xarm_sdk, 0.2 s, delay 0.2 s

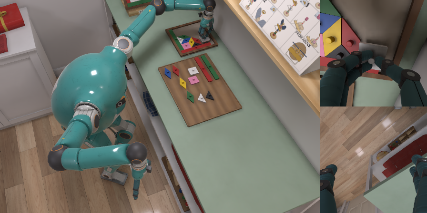R 407 -452 247, 0 0 -100, 0 100 0, 126, tips 0 -75 146, 12 74 147, -12 74 147. L 483 634 55, 0 0 -100, 72 70 0, 2, tips 0 10 145, 12 -10 146, -12 -9 147. Base. Camera 620 -884 1443, -16 54 -82, 96 26 -1
right.set_servo_cartesian([406.9, -452.1, 246.9, -180.0, 0.0, 180.0])
right.set_gripper_position(850)
right.move_thumb(0.0, -74.9, 145.6)
right.move_index(11.5, 73.6, 146.7)
right.move_middle(-11.5, 73.6, 146.7)
left.set_servo_cartesian([482.5, 634.2, 55.2, 180.0, 0.4, 134.2])
left.set_gripper_position(17)
left.move_thumb(0.0, 10.1, 145.3)
left.move_index(11.5, -9.6, 146.3)
left.move_middle(-11.5, -9.3, 146.5)
base.move(0.0, 0.0, 0.0)

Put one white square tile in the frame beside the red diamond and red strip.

right.set_servo_cartesian([407.1, -452.1, 246.9, -180.0, 0.0, 180.0])
left.set_servo_cartesian([482.9, 632.9, 35.3, 180.1, 0.1, 134.0])
left.set_gripper_position(2)
left.move_thumb(0.0, 9.1, 144.9)
left.move_index(11.5, -8.7, 146.3)
left.move_middle(-11.5, -8.4, 146.1)
